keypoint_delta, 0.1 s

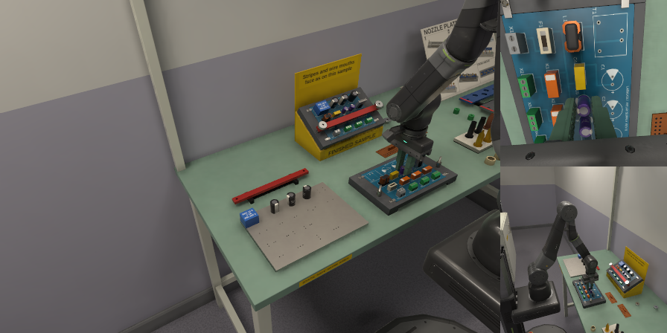R 410 659 796, 0 100 0, -48 0 88, 19. Base. Camera 693, -5 61 79, 100 8 0

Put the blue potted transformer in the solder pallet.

R500492500 B500500500
